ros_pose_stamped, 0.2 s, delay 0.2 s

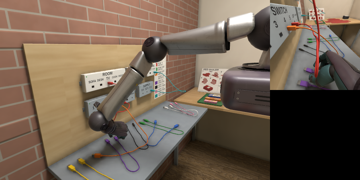R 621 69 870, 55 -23 -80, -39 -92 0, 16, tips 15 25 125, 15 68 125, 6 43 75, -10 40 66, -22 39 59. Base. Camera 80 568 1278, 61 -76 -24, -79 -62 -4
pose: {position: {x: 0.6212, y: 0.0690, z: 0.8699}, orientation: {x: 0.930, y: -0.188, z: 0.311, w: 0.064}}
gripper: {position: 0.0164}
thumb: {thumb_x: 0.0151, thumb_y: 0.0246, thumb_z: 0.1246}
index: {index_x: 0.0154, index_y: 0.0685, index_z: 0.1253}
middle: {middle_x: 0.0063, middle_y: 0.0434, middle_z: 0.0747}
ring: {ring_x: -0.0098, ring_y: 0.0399, ring_z: 0.0656}
little: {little_x: -0.0217, little_y: 0.0390, little_z: 0.0592}
base: {forward: 0.0000, left: 0.0000, turn_left: 0.000}

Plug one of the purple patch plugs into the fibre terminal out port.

pose: {position: {x: 0.6347, y: 0.0519, z: 0.8338}, orientation: {x: 0.930, y: -0.184, z: 0.311, w: 0.063}}
gripper: {position: 0.0161}
index: {index_x: 0.0154, index_y: 0.0688, index_z: 0.1253}
middle: {middle_x: 0.0063, middle_y: 0.0434, middle_z: 0.0748}
ring: {ring_x: -0.0098, ring_y: 0.0399, ring_z: 0.0655}
little: {little_x: -0.0215, little_y: 0.0390, little_z: 0.0592}
base: {forward: 0.0000, left: -0.0002, turn_left: 0.000}
